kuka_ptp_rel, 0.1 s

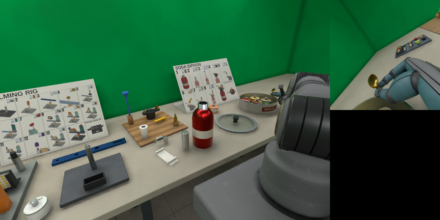R joints 63 83 5 43 151 29 -78, 490 -601 74, 97 -17 -18, -17 -99 0, 0, tips 13 30 104, 14 47 106, 6 37 55. Torso joints 509. Base. Camera -58 337 415, 84 -36 -40, -42 -90 -8

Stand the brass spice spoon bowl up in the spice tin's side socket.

GRIP(1.6)
SET_thumb({thumb_x -0.2, thumb_y -1.8, thumb_z 0.3})
SET_index({index_x -0.1, index_y 1.9, index_z 0.3})
